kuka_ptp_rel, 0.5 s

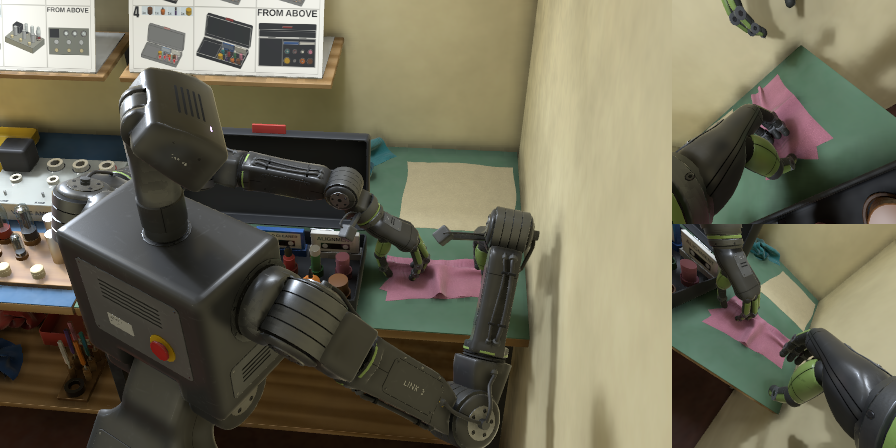R joints 27 34 2 112 54 -99 -12, 473 -286 941, 1 0 -100, 84 54 1, 49, tips 14 15 125, 21 79 125, 4 79 126, -12 80 122, -28 82 110. L joints 71 14 -88 82 68 -47 7, 497 -95 834, 0 -2 -100, -45 89 -2, 33, tips 16 -26 123, 21 -73 125, 4 -76 125, -13 -73 122, -27 -75 109. Torso joints 403. Base. Camera -544 -718 1953, 62 46 -63, 57 -82 -4

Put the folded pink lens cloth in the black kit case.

R: PTP_REL {A1 0.02, A2 0.00, A3 0.00, A4 -0.18, A5 0.02, A6 0.06, A7 -0.11}
R: GRIP(49.4)
L: PTP_REL {A1 -0.17, A2 -0.56, A3 0.08, A4 -0.66, A5 -0.21, A6 0.42, A7 -0.17}
L: GRIP(28.3)
L: SET_thumb({thumb_x -0.4, thumb_y 1.5, thumb_z 0.3})
L: SET_middle({middle_x 0.0, middle_y 2.4, middle_z 0.0})
L: SET_ring({ring_x 0.0, ring_y 3.8, ring_z 0.0})
L: SET_little({little_x -0.1, little_y 3.8, little_z 0.0})
